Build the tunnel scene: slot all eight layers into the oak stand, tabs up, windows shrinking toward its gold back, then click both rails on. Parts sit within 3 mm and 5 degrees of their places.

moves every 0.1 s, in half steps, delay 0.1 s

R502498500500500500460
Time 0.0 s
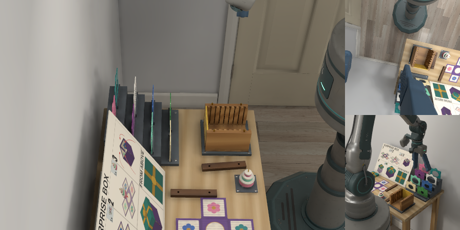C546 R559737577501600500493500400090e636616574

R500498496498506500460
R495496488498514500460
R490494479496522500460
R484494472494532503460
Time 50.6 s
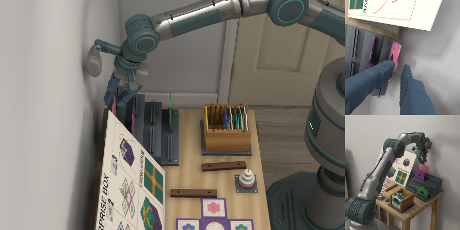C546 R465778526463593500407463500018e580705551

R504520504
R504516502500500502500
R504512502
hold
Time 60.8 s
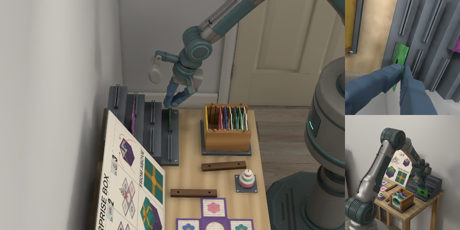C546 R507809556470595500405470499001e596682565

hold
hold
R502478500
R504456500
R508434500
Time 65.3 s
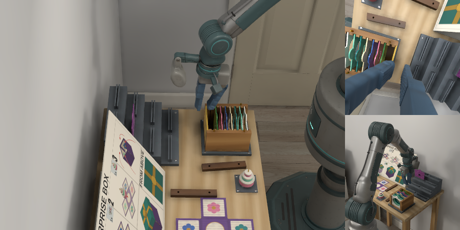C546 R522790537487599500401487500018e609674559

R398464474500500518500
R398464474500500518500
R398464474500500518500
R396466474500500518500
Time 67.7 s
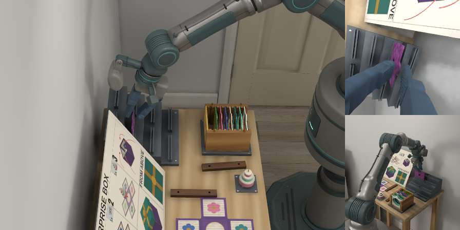C546 R479790526465594500406465500018e587694551

R504506502
hold
hold
R502496502500500500482
hold
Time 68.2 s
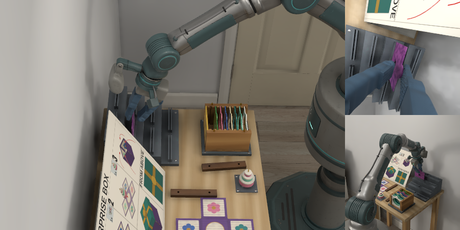C546 R479791526465594500406465500018e587695551

hold
hold
hold
hold
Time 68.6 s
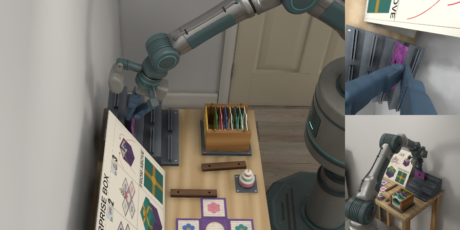C546 R479791527465594500406465500001e587695551

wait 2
R502478502
R506458502
R528444508
R554446514
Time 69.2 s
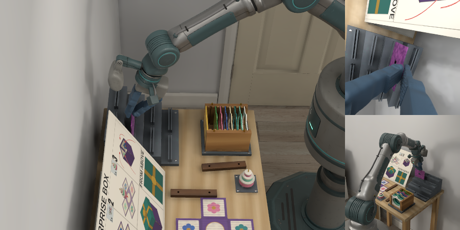C546 R481785527465594500406465500001e591691552

R582464522500500498500
R598484526500502494500
R604496528
R604500527500500494500
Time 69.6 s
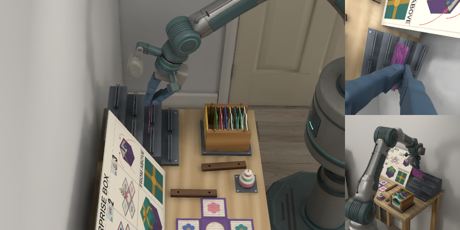C546 R501780532466594500406466501001e605677556

R606500527
R606498527500500494500
R606498527
R600500525500500494500
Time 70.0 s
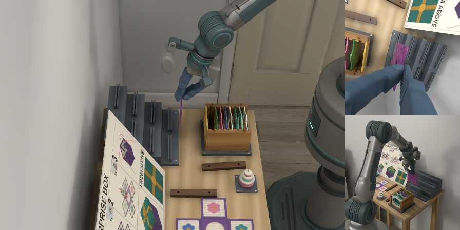C546 R521780537468595500405468501001e621667561

R586504523
R568508518
R542518512
R520522506
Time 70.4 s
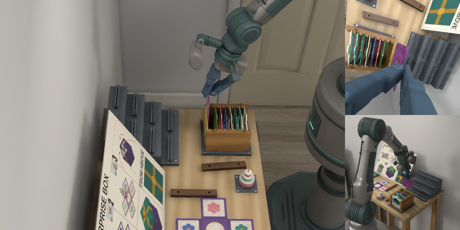C546 R537782541469595499405469501001e630663563

R506516502502500498500
hold
hold
hold
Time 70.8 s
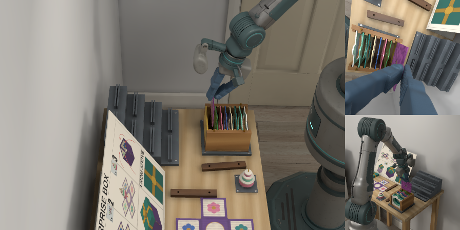C546 R539785541471596501404471500001e629663563

R504504502498500502500
R504512504498498502500
R504516504498498502500
R502520502
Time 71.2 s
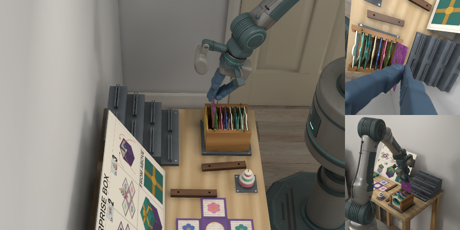C546 R539787542470595499405470500001e628664563

R502528500500500498500
R502536500500500494500
R504542502500500484500
R506542502500500476500
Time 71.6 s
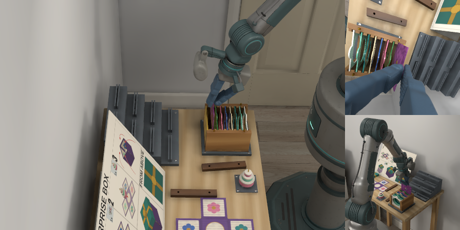C546 R539794542473596499404473500001e621667561

R506540500498500472500
R506536500498500472500
R504528500498500478500
R504518502500500486512
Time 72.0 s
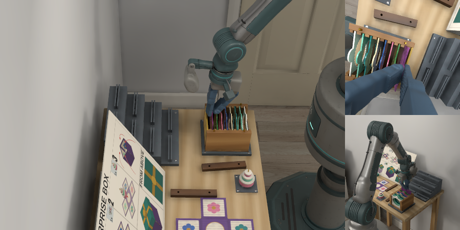C546 R540803541493600499400493500001e610673560

R504508502500500492500
hold
hold
hold
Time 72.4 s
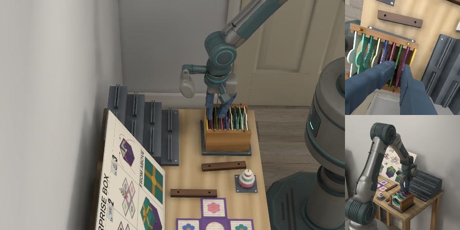C546 R540805542498600499400498500018e608674559

hold
hold
R498474500
R496452498500496502510
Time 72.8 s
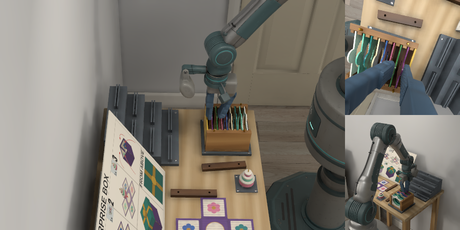C546 R540803541498600499400498500018e609674560

R494452486502486504500
R492468468504474504500
R486484449506460506500
R485496434505448511500
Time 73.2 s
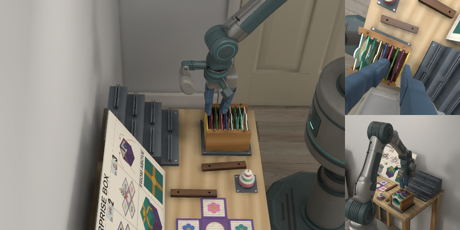C546 R537796535495600501402495481028e612672557

R484502424504442513500
R483500418504436514500
R482500416501434513500
R483500415498434515500
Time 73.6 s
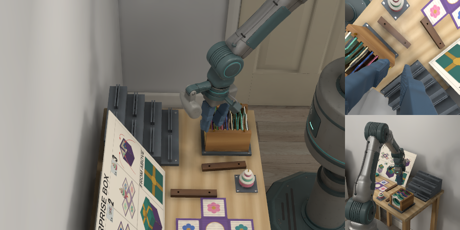C546 R533797515484599498427487433028e611674549

R482500415496436515500
R483500415494436514500
R482500415493436513500
R485500418491438512500
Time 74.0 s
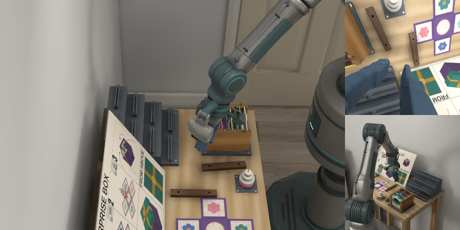C546 R529798498479597487463480410028e610677544

R487504427492446510500
R489514440492456509500
R493538459493468506500
R497558476494480503500
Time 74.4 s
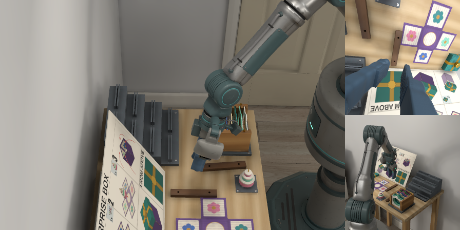C546 R527802484479595476497474403028e605683539

R499572492
R500572500
R502558502498500500500
R502540502
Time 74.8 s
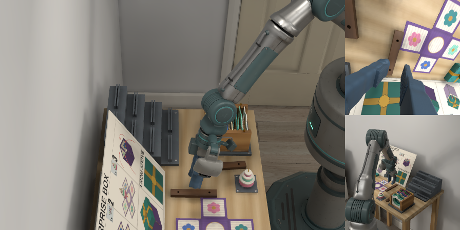C546 R526818483480594473500473404028e598690535

R502518504
hold
R502496502
hold
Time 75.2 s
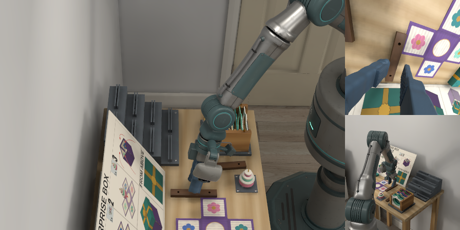C546 R526820483480594473500473404028e597691535

R502500500
R502512502
R504524502498502500500
R504528504
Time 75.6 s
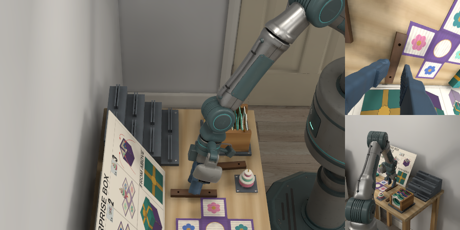C546 R526823483480594473500472404028e596693534

R502524504
R502518504
R502514502
R502508502
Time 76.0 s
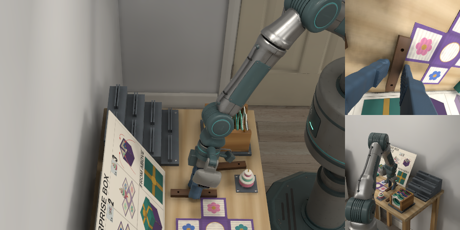C546 R526828484480594473499472404027e594696533

hold
hold
R502502500500500500473
hold
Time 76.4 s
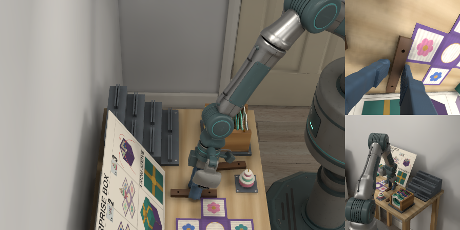C546 R526828484480594473499473404027e594696533

hold
hold
hold
hold
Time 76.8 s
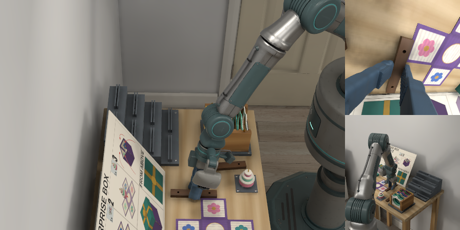C546 R526829484480594473499472404020e594696533

R502476500
R502450500
R502424502
R502410504
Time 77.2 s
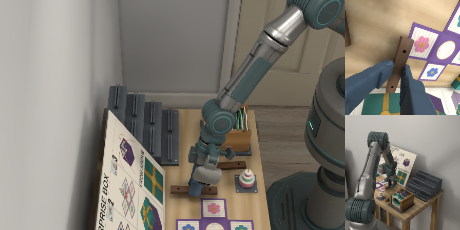C546 R526820483480594473500472404020e598691535

R502402504
R507404510
R520416531
R536434554
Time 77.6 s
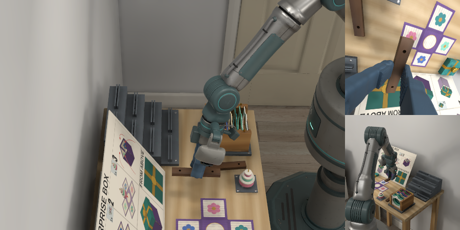C546 R529799488480594473499472404020e607680541

R549460575498498500500
R558482586
R560494593
R562498593
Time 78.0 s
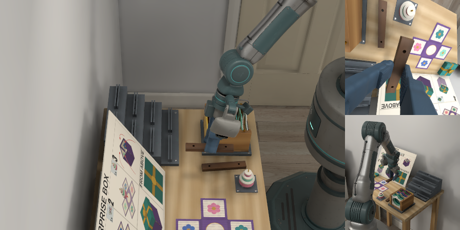C546 R541795506479594471500471404020e617670552

R559498591500498500500
R555500585
R544508570
R533518550
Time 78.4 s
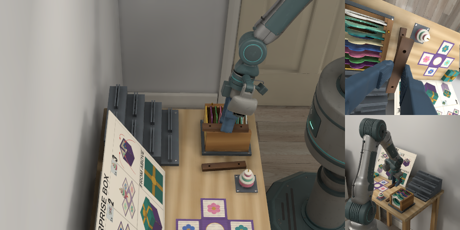C546 R551795521479593470501470405020e625665561

R517526527
R508528510
R504518502
hold
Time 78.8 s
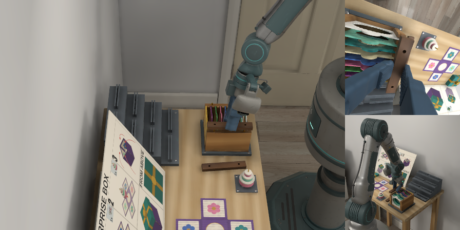C546 R553801524480594471501471404020e623666561

R502498502
hold
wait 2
R502500502
R502504502498498500500
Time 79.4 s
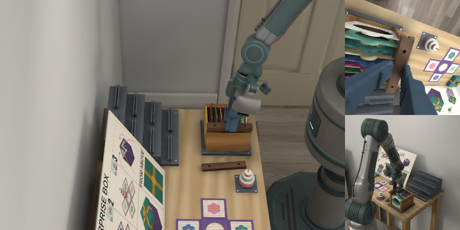C546 R553801524480594471501471404020e623666561

R502506502
R502508502
R502508500
R502508500
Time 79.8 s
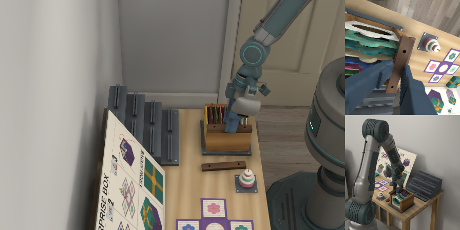C546 R553803524480593470502470405020e621667560

R502504502
hold
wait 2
R502502500
R502506500
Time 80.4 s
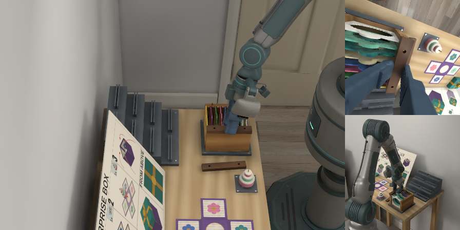C546 R553804524480593470502470405020e620667560

R502510502
R502514502
R502518500
R500520500
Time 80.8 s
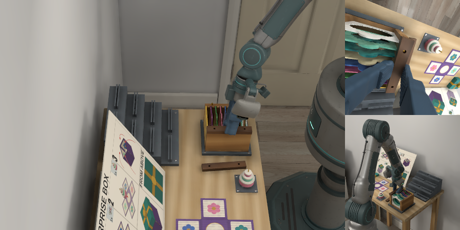C546 R553805524480593470502470405020e619668560

hold
hold
R500512500
R500504500
R500496500
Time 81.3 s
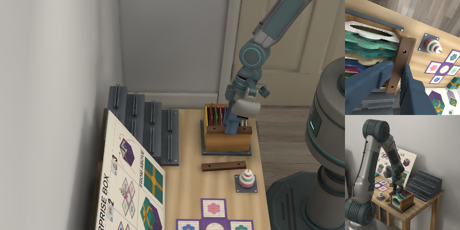C546 R553805524480593470502470405020e619668560

R500490500
R502490502
hold
hold
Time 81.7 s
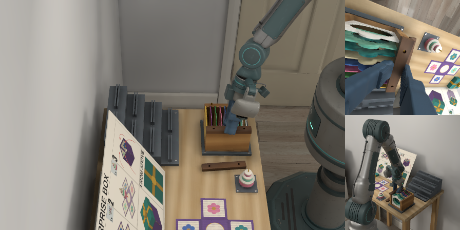C546 R553804525480593470502470405020e620667560

hold
R502498500
R502500500500500498510
R502500500500500500507
R502498502500500500500
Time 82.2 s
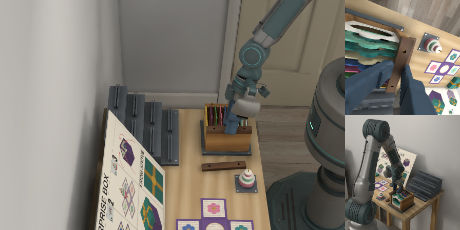C546 R553804524480593470502470405026e620667560

hold
hold
R502500502
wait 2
E500492
E500468
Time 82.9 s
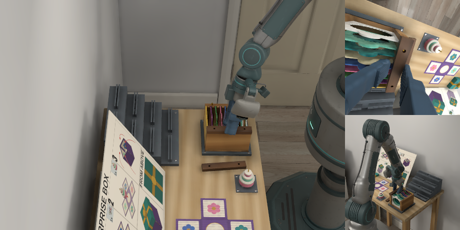C546 R553804524481594470502470405027e620667560

E500435
E500404
E500386
E500386
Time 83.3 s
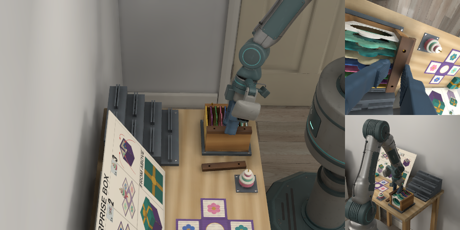C546 R553804524481594470502470405027e620667560

E500404
E500436
hold
hold
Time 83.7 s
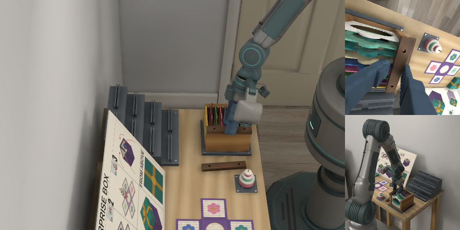C546 R553804524481594471502470405027e620667560

hold
hold
hold
hold
R502476500
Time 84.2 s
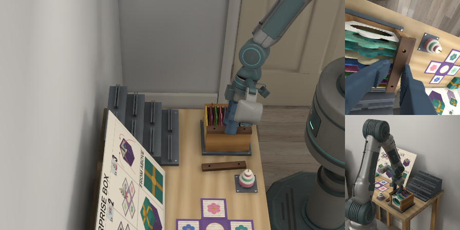C546 R553804524481594470502470405027e620667560

R502454498500498500500
R504452496500486500500
R504466494500474500500
R502482494500460498500
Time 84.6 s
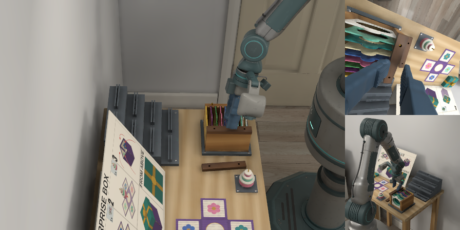C546 R553796523484594469511470405027e625665562

R502494494500448496500
R503500494501440496500
R504500493501436496500
R505500493501434496500
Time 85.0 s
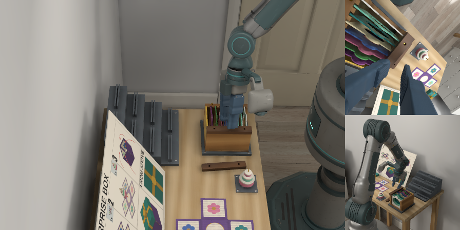C546 R553796521503594466555470422027e618668561

R503500495502434496500
R503500495502434497500
R504500496504434498500
R505500496506434498500
